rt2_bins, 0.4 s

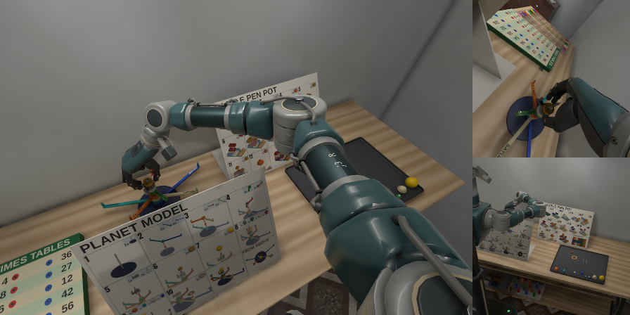R 573 54 146, -1 -1 -100, -2 100 -1, 32, tips 15 23 124, 24 70 125, 6 70 125, -10 40 66, -21 39 60. Base. Head -24 50. Camera 125 -34 702, 59 -26 -77, -41 -91 0

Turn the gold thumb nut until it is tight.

0 129 127 129 128 128 128 223 129 140 125 127 123 127 128 122 125 128 128 127 128 128 127 128 128 128 128 128
